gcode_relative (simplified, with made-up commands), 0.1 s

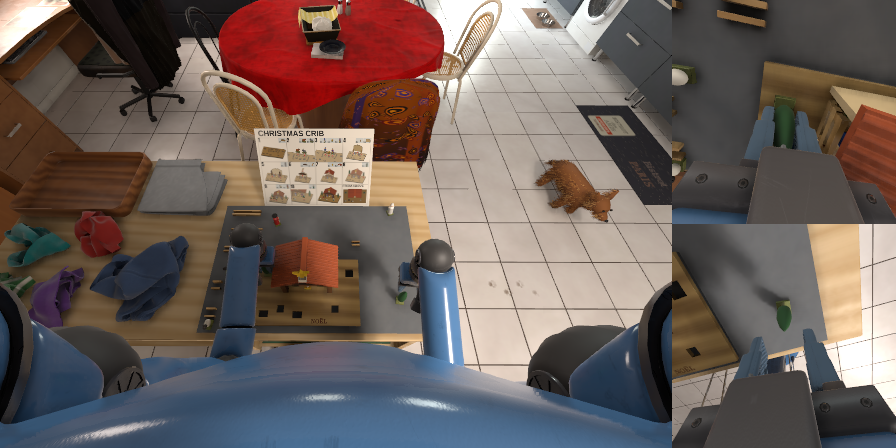R 326 -211 156, 1 0 -100, -12 -99 0, 43. L 414 230 75, 1 1 -100, 0 -100 -1, 24. Base. Head 0 60. Camera 97 0 910, 50 0 -87, 0 -100 0

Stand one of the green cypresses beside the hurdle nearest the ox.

T2 G91 G1 X0.0 Y0.0 Z-2.0 A0.0 B0.0 C0.0 S0.0
